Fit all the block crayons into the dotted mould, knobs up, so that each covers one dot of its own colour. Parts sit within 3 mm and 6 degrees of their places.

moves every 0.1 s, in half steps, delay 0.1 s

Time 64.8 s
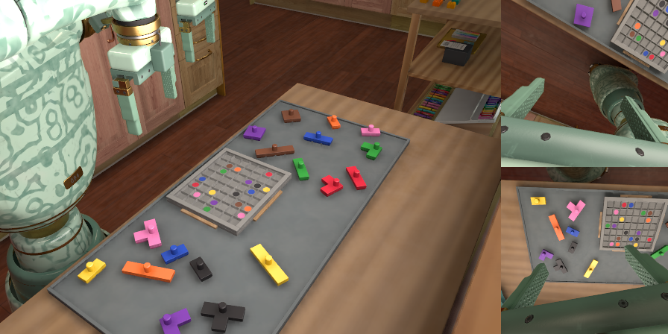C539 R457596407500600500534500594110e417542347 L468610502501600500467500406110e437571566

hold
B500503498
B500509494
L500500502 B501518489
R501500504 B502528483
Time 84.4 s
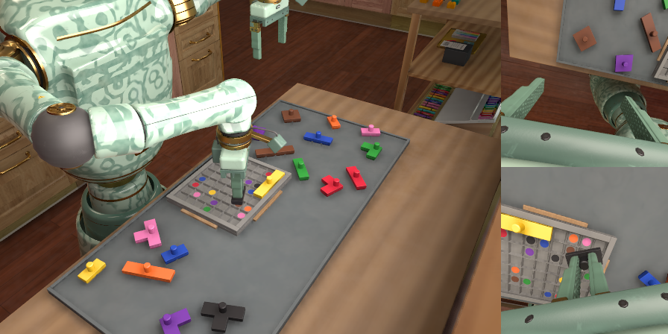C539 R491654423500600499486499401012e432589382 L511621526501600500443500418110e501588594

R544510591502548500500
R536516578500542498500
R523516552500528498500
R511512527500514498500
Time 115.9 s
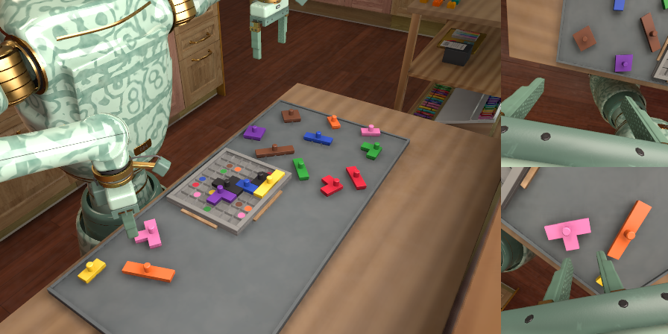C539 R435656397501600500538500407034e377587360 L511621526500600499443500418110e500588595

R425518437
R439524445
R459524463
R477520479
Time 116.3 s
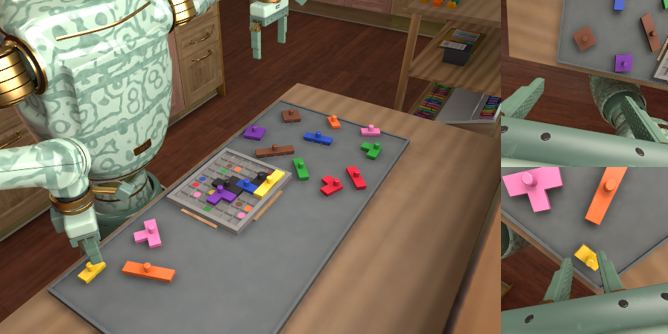C539 R421660385500600500538500408034e354590364 L511621526500600499443500418110e500588595

R491510491
hold
R498500500
hold
hold
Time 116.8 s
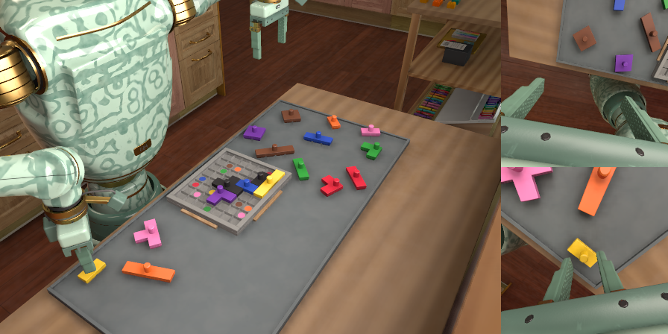C539 R419662383500600500538500408034e351592365 L511621526501600499443500418110e500588595

hold
R498510500500500500496
R496520501
R496524501500500500496
R498524502500500500496
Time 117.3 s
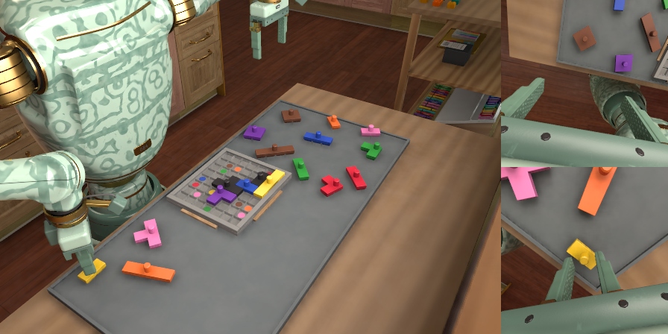C539 R418665383500600500538500408028e351592365 L511621526501600499443500418110e500588595

R500518502500500500496
R500510500500500498496
R500504500500500498496
R498504500500500500497
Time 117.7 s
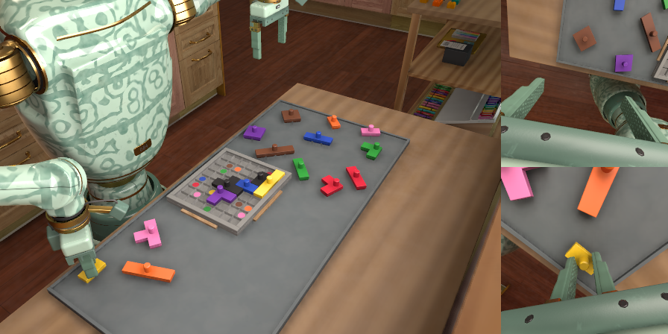C539 R419668383501600500538500408021e351593364 L511621526501600499443500418110e500588595

hold
R498504500500500502496
hold
R498504500500500500496
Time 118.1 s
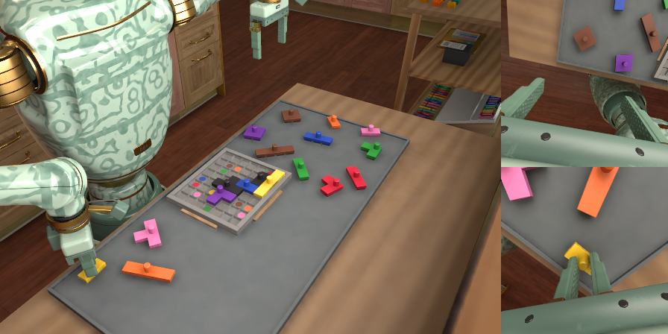C539 R419668383500600499538499408017e351593364 L511621526501600499443500418110e500588595

hold
R498504500500500500497
hold
R498504500500500500497
R498504500500500500497
R498504500500500500497
R498504500500500502497
R498504500500500502497
R498504500500500500497
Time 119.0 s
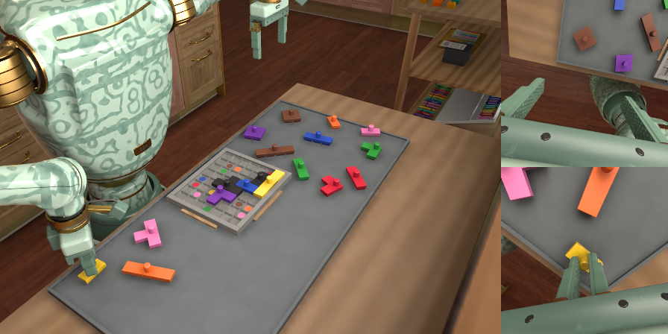C539 R419668383500600500538499408013e351593364 L511621526501600499443500418110e500588595

R498504500500500500497
R498504500500500500497
R498504500500500500497
R498504500500500500497
R498498500502500500497
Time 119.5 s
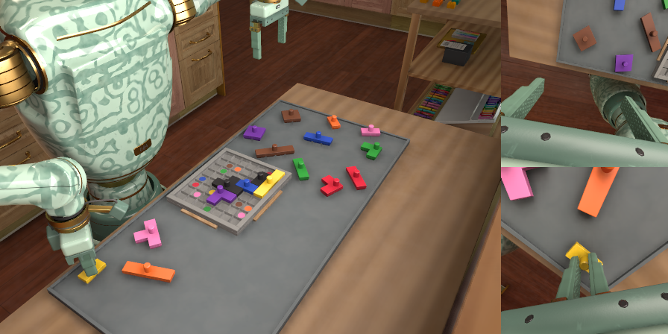C539 R419668383500600499538499408013e351593365 L511621526501600499443500418110e500588595

R498486500502500502497
R502468502500500500497
R507450507
R521444522
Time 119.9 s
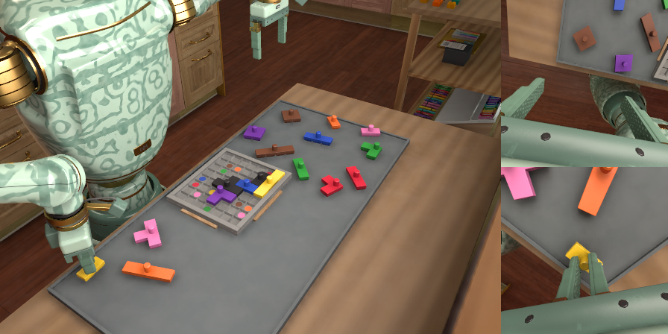C539 R419665383500600500538500408013e351592365 L511621526501600499443500418110e500588595

R542448541500502502497e558470481
R560462559e596466476
R569478570500502500500
R574490575
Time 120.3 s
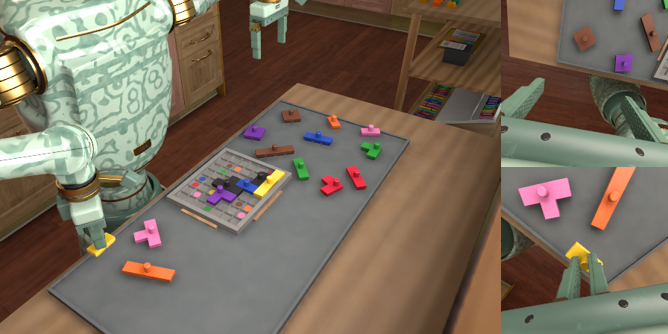C539 R426655391500600500538500407013e361587362 L511621526501600500443500418110e501588595

R574496575500502500500
R576500575
R576502575502502500497
R576500575502502498500
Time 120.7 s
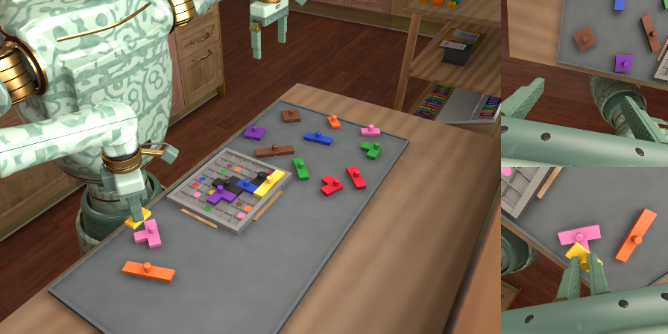C539 R441653406499600499536499407012e388585361 L511621526501600500443500418110e501588594

R574500575502502498500
R574502575
R576504575502502498500
R572508572
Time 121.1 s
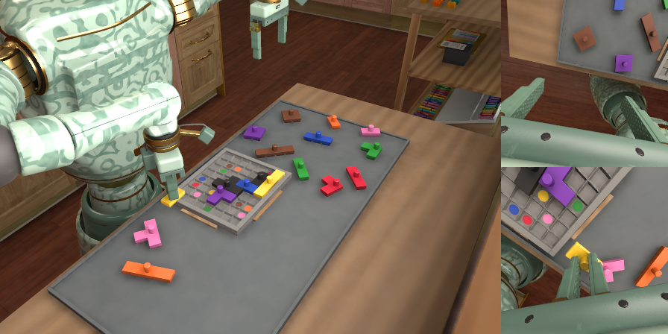C539 R457653422499600500535500406012e411586368 L511621526501600500443500418110e501588594

R565514564500502498500
R548518548
R530518528
R513512510
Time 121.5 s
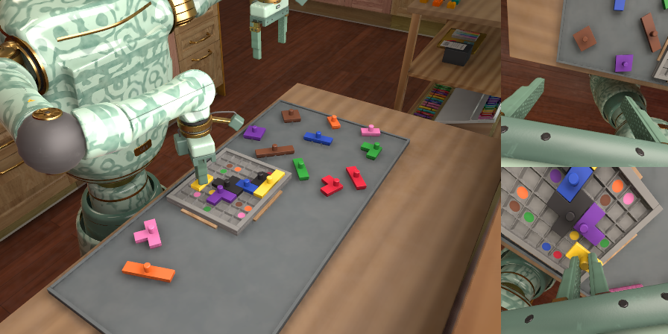C539 R470656435499600499534500406012e428589378 L511621526501600500443500418110e501588594

R504504503
hold
hold
hold
hold
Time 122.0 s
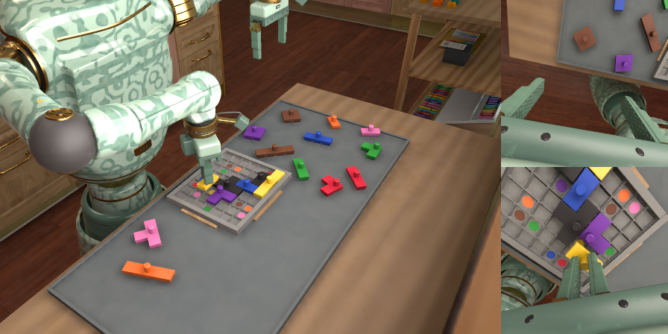C539 R472657436500600500534500406012e429590379 L511621526501600499443500418110e501588594

hold
R498500498
hold
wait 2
R496510501
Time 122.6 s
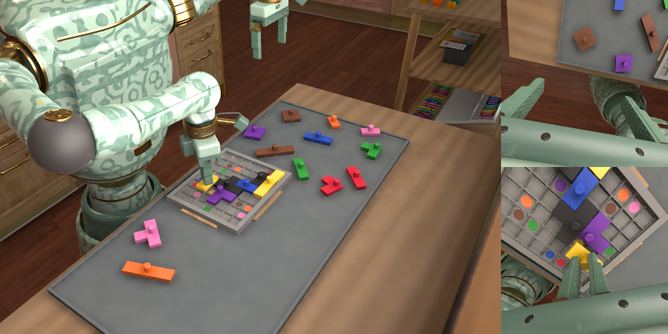C539 R472658436500600500534500406012e429590379 L511621526501600499443500418110e501588594

R494520499
R494524499
R496522501
R498518500
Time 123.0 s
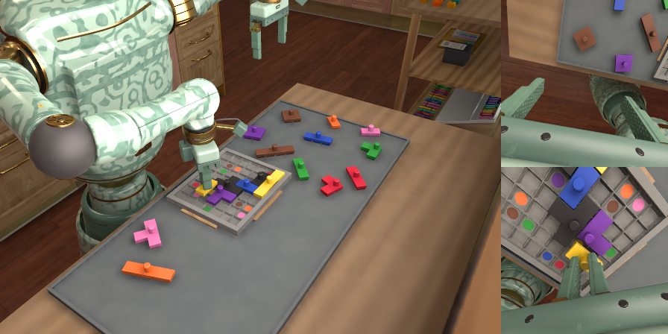C539 R471662436500600500534500406012e429592379 L511621526501600499443500418110e501588594

R500514500
R502512500
R502510502
R502508502
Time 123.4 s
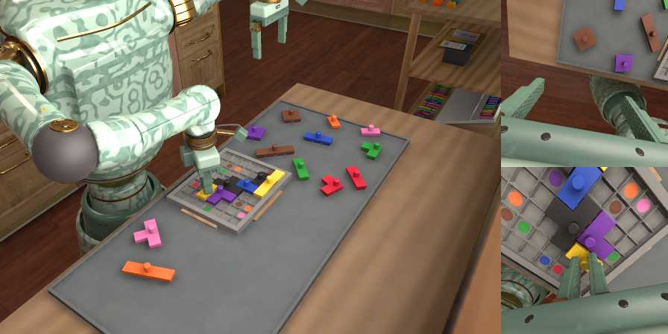C539 R471665436500600500534500406012e429594379 L511621526501600499443500418110e501588594

R500506500
hold
hold
R498502500500502500506
hold
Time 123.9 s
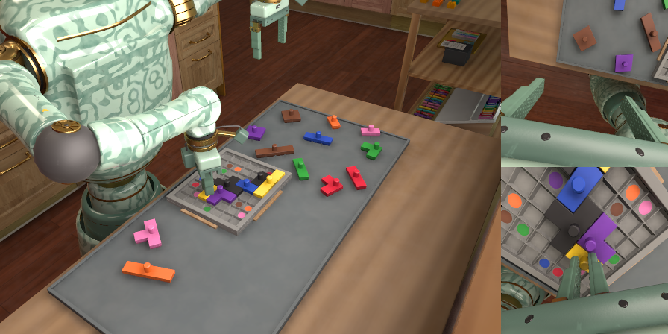C539 R471666436500600500534500406012e429595379 L511621526501600499443500418110e501588594

hold
hold
hold
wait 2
R498482500
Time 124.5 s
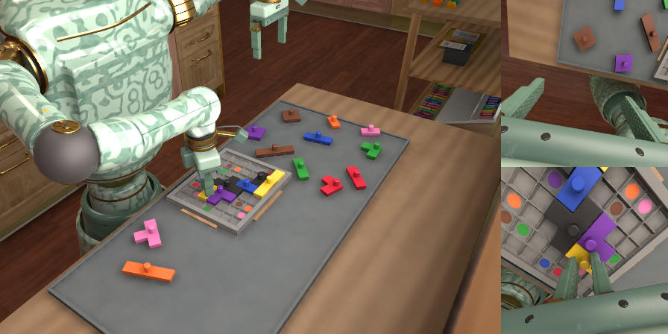C539 R471666436501600500533500406018e429595379 L511621526501600499443500418110e501588594

R498458498
R495430489
R487418475500500500516
R473428447
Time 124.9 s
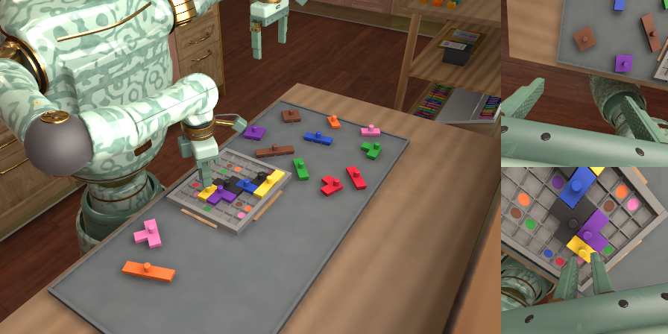C539 R470656435501600500533499406021e428590378 L511621526501600499443500418110e501588594

R462452422500502502500
R452476405
R449492400500502502500
R449500398500504500500
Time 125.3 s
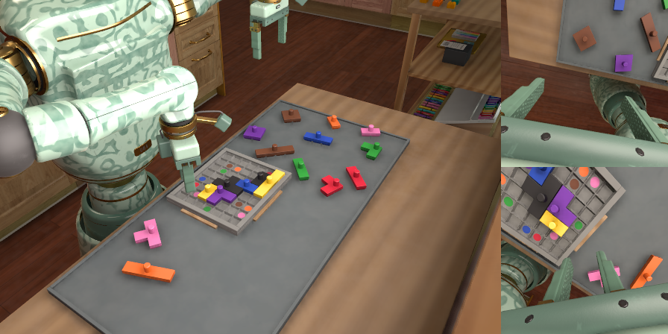C539 R462647418500600500532500405034e414583369 L511621526500600499443500418110e501588595

R449500398
R447500398
R449500398498502500500
R449500398498504502500
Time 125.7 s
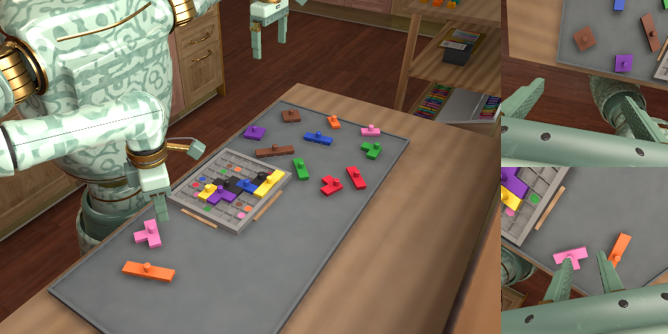C539 R452647397501600500531500405034e392583362 L511621526500600499443500418110e501588595

R449500398
R454500407500502500500
R460502422e440502504
R473500449498502500500e466494504
